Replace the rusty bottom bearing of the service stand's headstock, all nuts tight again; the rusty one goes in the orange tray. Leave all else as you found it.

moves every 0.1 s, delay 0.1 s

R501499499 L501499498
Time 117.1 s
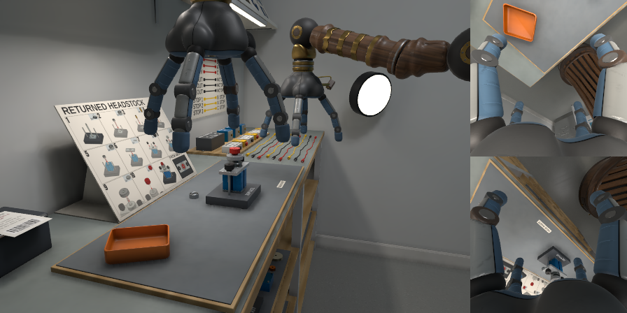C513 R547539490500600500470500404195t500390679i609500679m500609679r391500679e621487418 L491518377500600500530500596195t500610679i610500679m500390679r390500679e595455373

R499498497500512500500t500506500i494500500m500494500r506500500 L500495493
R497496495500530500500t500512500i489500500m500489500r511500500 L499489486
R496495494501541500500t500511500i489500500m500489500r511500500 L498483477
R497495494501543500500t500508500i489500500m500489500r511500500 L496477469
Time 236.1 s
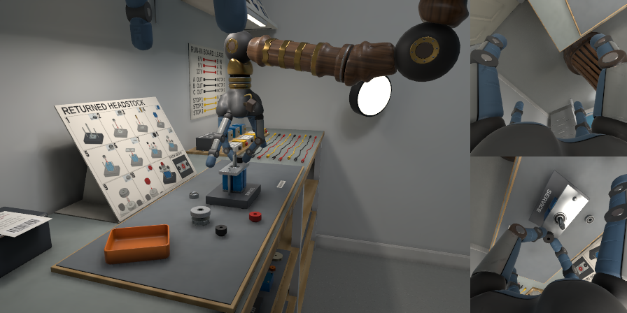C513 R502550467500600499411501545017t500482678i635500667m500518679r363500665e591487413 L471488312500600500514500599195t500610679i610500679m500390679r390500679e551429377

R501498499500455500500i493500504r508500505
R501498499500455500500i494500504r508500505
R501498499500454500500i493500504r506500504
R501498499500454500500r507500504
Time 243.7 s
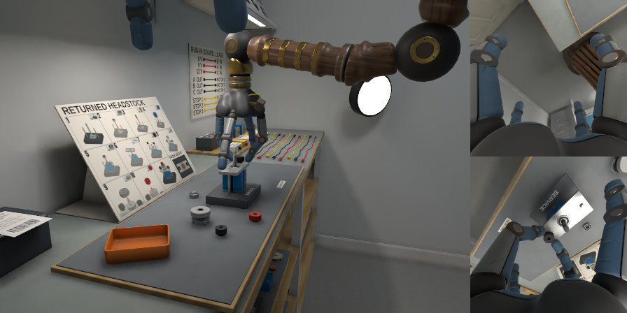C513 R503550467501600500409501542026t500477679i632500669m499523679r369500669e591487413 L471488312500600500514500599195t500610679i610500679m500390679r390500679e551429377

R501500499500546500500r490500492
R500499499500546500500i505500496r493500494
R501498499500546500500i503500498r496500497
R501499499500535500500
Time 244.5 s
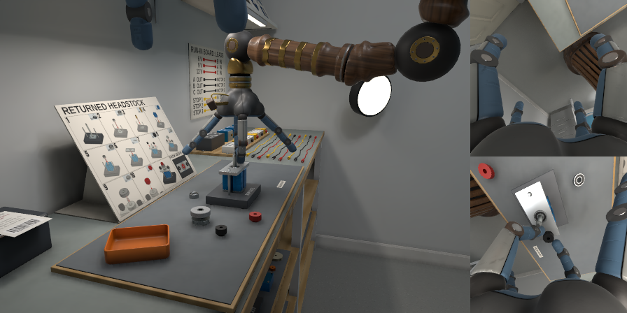C513 R502550467500600499490501600028t500476679i644500659m500524679r355500658e591487413 L471488312500600500514500599195t500610679i610500679m500390679r390500679e551429377

Rt500505500m500495500
hold
R501499498500499500500t500505500m500495500
R501499499500498500500t500499500m500494500
R501499499500495500500t500502499i501500499m500495498r500500501
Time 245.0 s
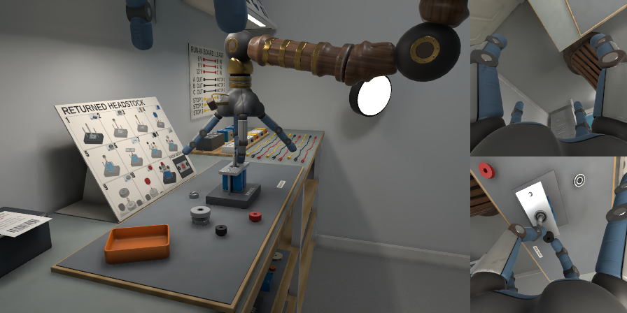C513 R503550467500600499490501599021t500480679i644500659m500520679r354500657e591487412 L471488312500600500514500599195t500610679i610500679m500390679r390500679e551429377

R501499499500490500500t500507496i499500501m500490494r502500503
R501500498500476500500t500511494i494500505m500486491r507500506
R501499498500461501500t500511494i491500507m500486491r508500507
R501498499500455501500i491500507m500486492r510500508
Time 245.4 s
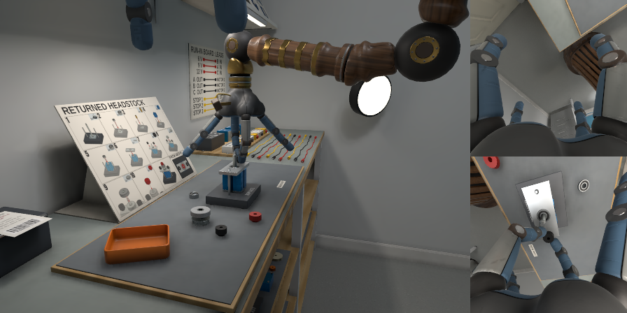C513 R502550467500600499469501595018t500481678i642500661m500518679r357500661e591487413 L471488312500600500514500599195t500610679i610500679m500390679r390500679e551429377

R501498499501454500500i492500506r507500505
R501498499501454500500i492500505m500485492r506500504
R501498499500454500500i493500505
R501498499500454500500i494500504r504500503
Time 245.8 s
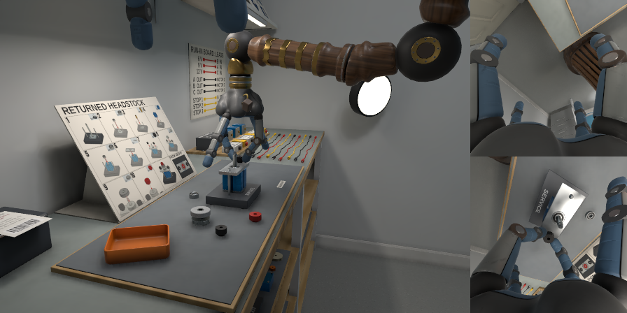C513 R503550467500600500415500552018t500481678i631500669m500519679r369500670e591487412 L471488312500600500514500599195t500610679i610500679m500390679r390500679e551429377

R501498499500455500500i495500503r505500503
R501498499500455500500i500500499r504500502
R501498499500454500500i500500499r501500500
R501498499501454500500i497500501r502500501
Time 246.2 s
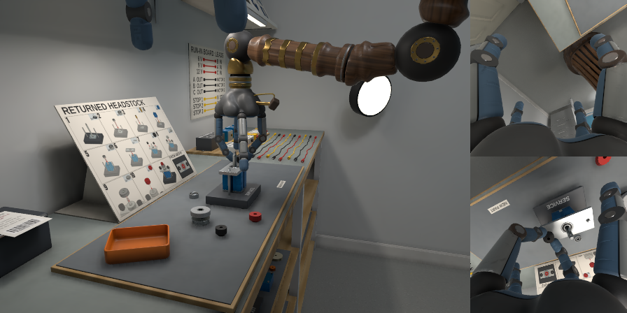C513 R502550467500600499401500485018t500481678i625500673m500519679r374500673e591487413 L471488312500600500514500599195t500610679i610500679m500390679r390500679e551429377

R501498499501454500500t500509496i493500504r505500502
R501498499500465500500i493500504
R501498499500484500500i495500502m501485492r505500502
Rt500509495r505500502
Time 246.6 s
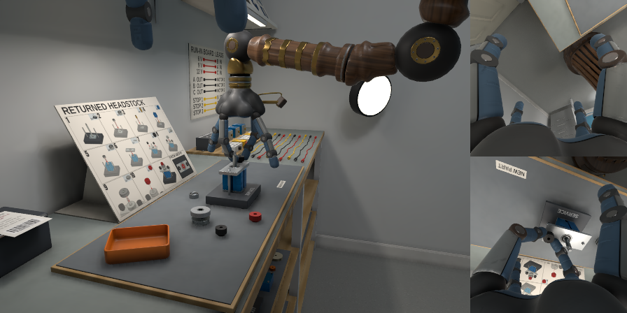C513 R502550467500600500431500428018t500481679i620500676m500519679r379500675e591487413 L471488312500600500514500599195t500610679i610500679m500390679r390500679e551429377

Ri498500501r505500502
hold
Rt500505498i499500500m500492496r499500500
Rt500500501i500500499m499500500r497500499
R501499499500503500500t500499500i501500499m500501500r498500499
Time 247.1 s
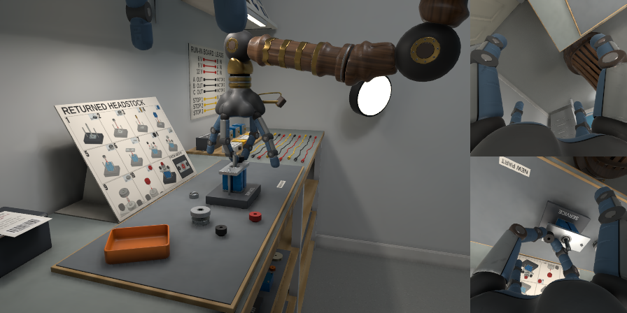C513 R502550467500600500433500426018t500482678i617500677m501519679r384500677e591487413 L471488312500600500514500599195t500610679i610500679m500390679r390500679e551429377

R501499499500506500500t500498499m500501499
R501499499500517500500t500498499m500502499
R501499499500533500500t500497500m500502500
R501499498500543500500m500502500
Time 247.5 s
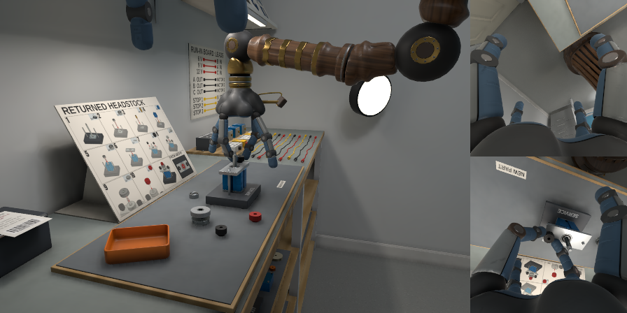C513 R503550467500600500423500436023t500479678i617500676m501521679r382500676e591487413 L471488312500600500514500599195t500610679i610500679m500390679r390500679e551429377

R501499498500545500500i511500495r489500495
R501499499500546500500t500499500i520500489r484500491
R501499499500546500500i520500488r484500490
R501499499500546500500i515500489r486500490
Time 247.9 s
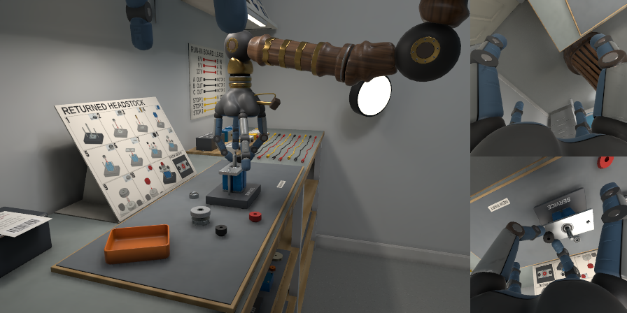C513 R503550467500600500401500490026t500477679i624500673m501523679r375500673e591487413 L471488312500600500514500599195t500610679i610500679m500390679r390500679e551429377

R501499499500546500500i509500492r488500491
R500499499500546500500i506500495r492500493
R500499499500546500500i504500496r496500496
R501499499500545500500i502500498r498500498
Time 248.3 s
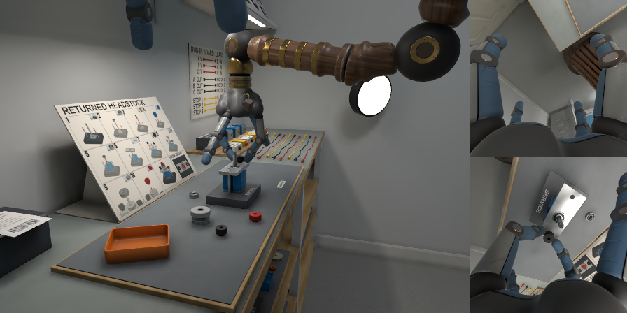C513 R502550467500600499424501565027t500476679i644500659m501523679r357500660e591487413 L471488312500600500514500599195t500610679i610500679m500390679r390500679e551429377

R502499499500545500500
R501499499500543501500i505500496r499500499
R501498498500526501500i505500496
R501498498500508500500
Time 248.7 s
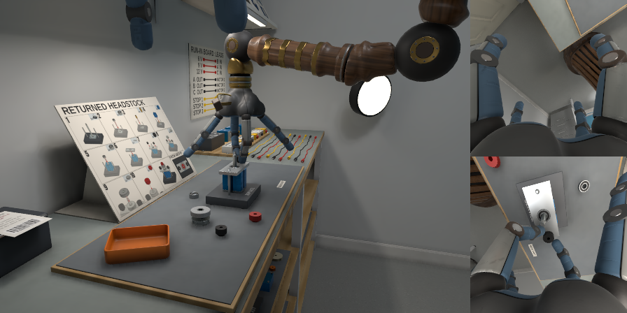C513 R502550467500600499483501599027t500476679i642500661m501523679r355500658e591487412 L471488312500600500514500599195t500610679i610500679m500390679r390500679e551429377

R501499499i502500498
hold
Rt500502500m499498500
Rt500505500m499495500
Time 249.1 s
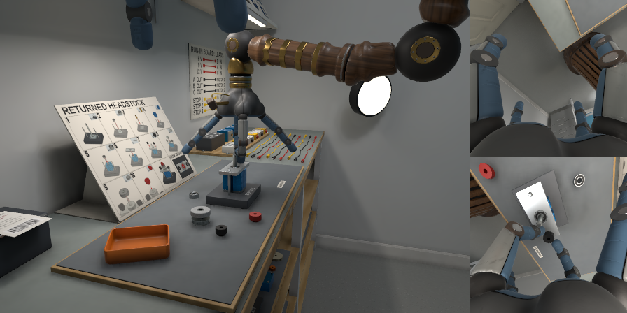C513 R503550467500600499490501600027t500476679i646500658m501523679r354500657e591487412 L471488312500600500514500599195t500610679i610500679m500390679r390500679e551429377

hold
R501499499501499500500t500505500m500495500
R501499499501498500500t500502499m500497499
R501499499500495500500t500506496i496500503m500492495r503500503
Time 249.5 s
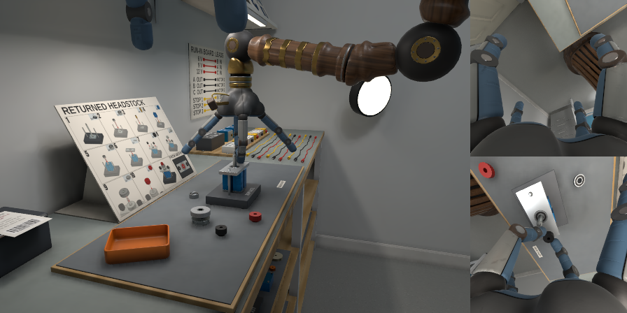C513 R503550467500600500489500599020t500480680i646500658m500520680r354500657e591487412 L471488312500600500514500599195t500610679i610500679m500390679r390500679e551429377

R501499499500490500500t500509494i493500506m500486491r506500505
R501499499500476500500t500510494i492500506m501485491r508500506
R501498499500461500500i492500506r508500506
R501498499500455500500i492500506m500487493r508500506
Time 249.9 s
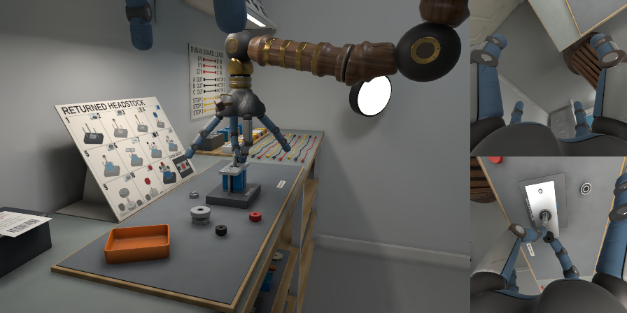C513 R503550467500600499462501592018t500481678i638500664m500518678r361500663e591487412 L471488312500600500514500599195t500610679i610500679m500390679r390500679e551429377

R500498499500454500500i492500505r508500505
R501498499500454500500i492500505r508500505
R501498499500454500500i492500505r508500505
R501498499500454500500i492500505m500486493r508500504
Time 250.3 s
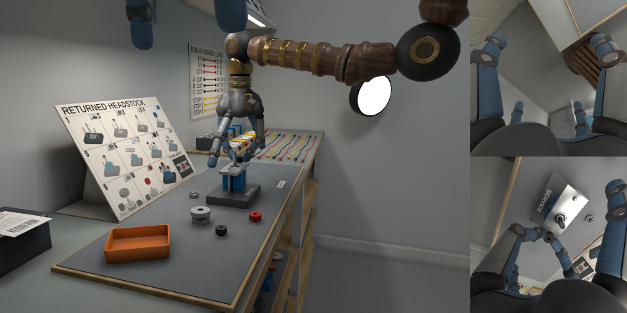C513 R503550467500600499411501545018t500481678i629500670m500519678r371500669e591487413 L471488312500600500514500599195t500610679i610500679m500390679r390500679e551429377

R501498499500455500500i491500505r508500504
R501498498500455500500i492500504r507500504
R501498498501454500500
R501498499501454500500i496500502r504500503
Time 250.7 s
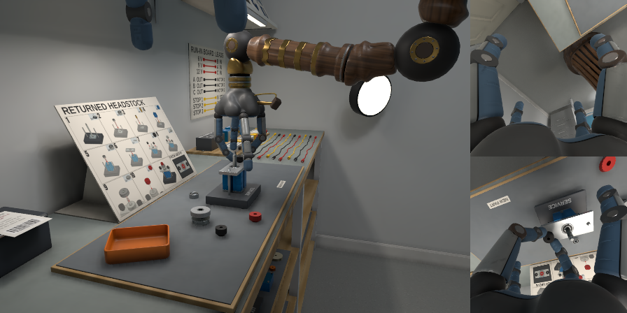C513 R502550467501600499403500476018t500481678i618500676m499519678r380500675e591487413 L471488312500600500514500599195t500610679i610500679m500390679r390500679e551429377

R501498499500454500500
R501498499500465500500
R501498499500484500500
hold
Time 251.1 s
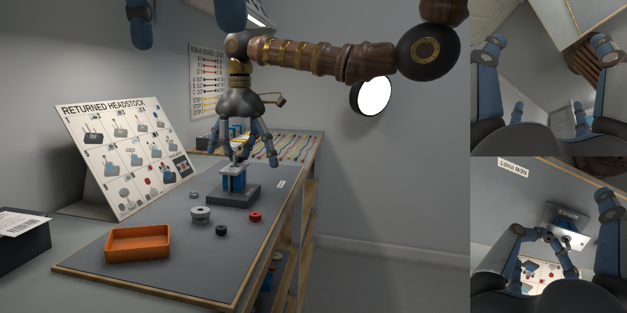C513 R502550467501600500432500426018t500481678i616500677m500519678r383500677e591487413 L471488312500600500514500599195t500610679i610500679m500390679r390500679e551429377

hold
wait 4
R501497499
hold
hold
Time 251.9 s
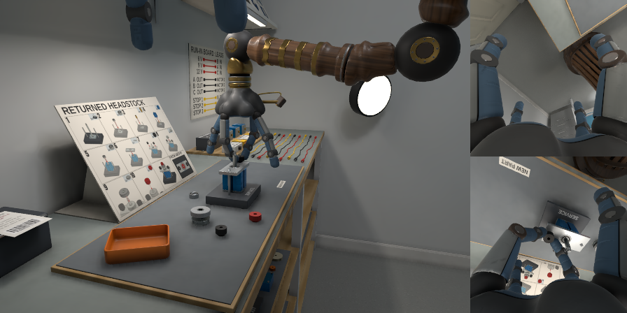C513 R502550467501600500433500426018t500481678i616500677m500519679r383500677e591487413 L471488312500600500514500599195t500610679i610500679m500390679r390500679e551429377

Rt500507497m500489494r501500500
R501498499500501500500t500502499m500496498
R501498499500504500500t500499500m500501500r499500500
R501498499501510500500m500501500r499500500
R501498499501525500500t500498500m500502500
R501499499500539500500t500498500m500502500
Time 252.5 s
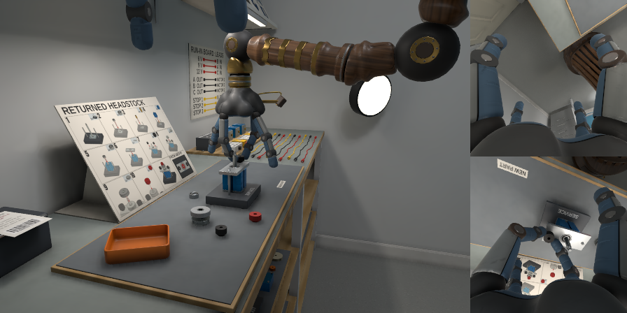C513 R502549467501600500429500430021t500480679i616500677m500520679r383500677e591487413 L471488312500600500514500599195t500610679i610500679m500390679r390500679e551429377

R501499499500545500500
R501499499500546500500i502500499m500502500r498500499
R501499499500546501500t500499500i516500491r485500492
R501499499500546501500i520500488r479500487
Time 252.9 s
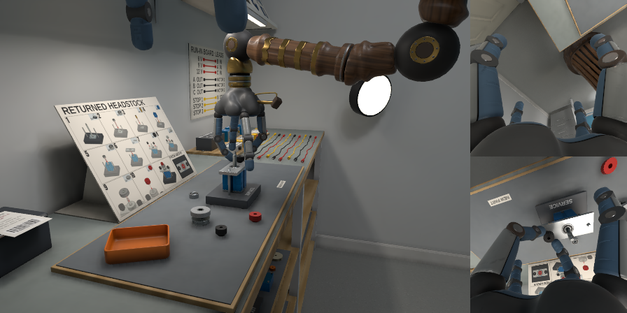C513 R502549467501600500401501490025t500478679i616500677m500523679r383500677e591487413 L471488312500600500514500599195t500610679i610500679m500390679r390500679e551429377

R501499498500546500500t500499500i519500488r481500487
R501499498500546500500i514500490r488500491
R501499499500545500500i510500492r491500493
R501499499500545500500i507500494r494500495
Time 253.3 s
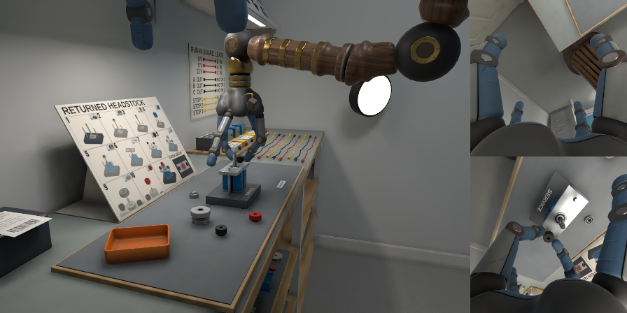C513 R502549467500600500418500558027t500477678i638500664m500524679r360500663e591487413 L471488312500600500514500599195t500610679i610500679m500390679r390500679e551429377

R501499499500546500500
R501499499500546501500r499500499
R501498499500535501500i501500499r498500498
R501498499500516500500
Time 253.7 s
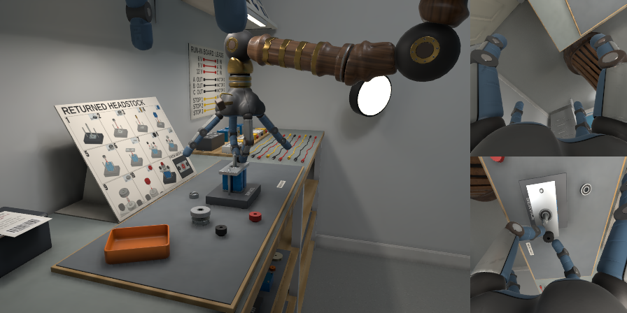C513 R502549467500600500467501595027t500477679i645500658m500524679r356500659e591487412 L471488312500600500514500599195t500610679i610500679m500390679r390500679e551429377

R501499499
Ri501500500
hold
hold
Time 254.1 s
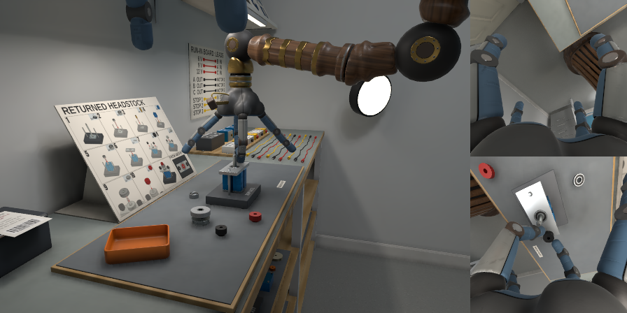C513 R503549467500600500490500600027t500477679i646500657m500524679r356500659e591487412 L471488312500600500514500599195t500610679i610500679m500390679r390500679e551429377

Rt500502501m500497500r498500498
Rt500504501m500495500
R501499499500499500500t500505500m500494500
R501499499500498500500t500501499m500494499
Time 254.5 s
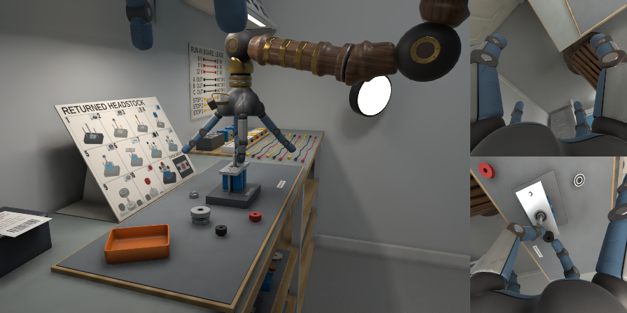C513 R503549467500600500490500599023t500479679i646500657m500521679r357500660e591487412 L471488312500600500514500599195t500610679i610500679m500390679r390500679e551429377

R501499499500496500500t500503498m500496498
R501499499500490500500t500508496i498500502m500491495r499500499
R501499498500475500500t500512495i493500506m500487492r504500503
R501498499500461500500t500512494i490500508m500485491r507500506
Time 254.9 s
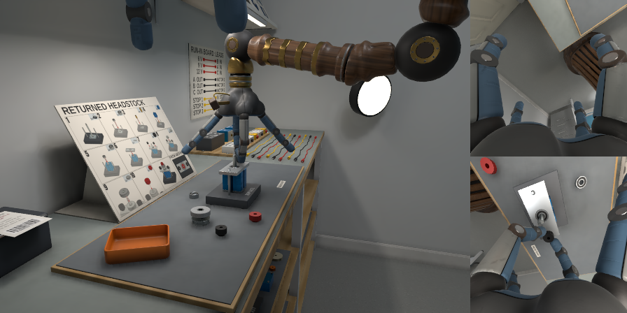C513 R503549467500600499484501599020t500479679i646500658m500519679r357500660e591487412 L471488312500600500514500599195t500610679i610500679m500390679r390500679e551429377

R501498499500455500500i491500507r508500506
R500498499500454500500i492500506r506500504
R500498499500454500500i492500505
R501498499500454501500i492500505m501485492r506500504
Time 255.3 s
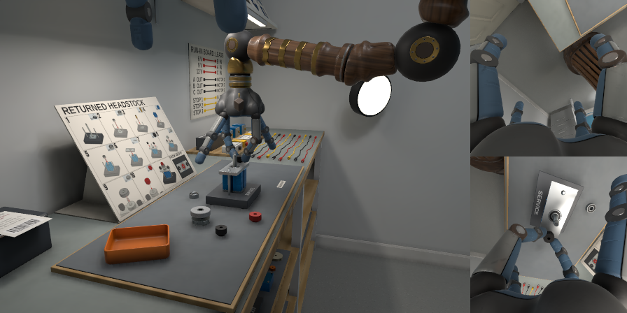C513 R503549467501600499425501567018t500481679i635500667m500519679r368500669e591487413 L471488312500600500514500599195t500610679i610500679m500390679r390500679e551429377

R501498499500455501500i492500505r507500504
R501498499501455500500i492500505
R501498498501454500500
R501499498500454500500t500510495i496500502r504500502
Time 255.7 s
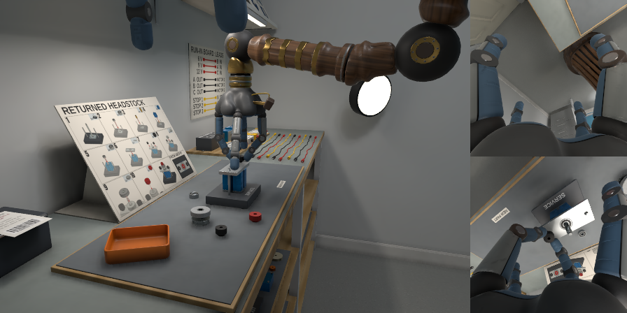C513 R503549467500600499401500511018t500481679i626500672m500519679r374500673e591487413 L471488312500600500514500599195t500610679i610500679m500390679r390500679e551429377

R501499499500454500500r505500502
R501498499500454500500
R501498499500465500500i497500501r504500502
R501499499501484500500r504500502
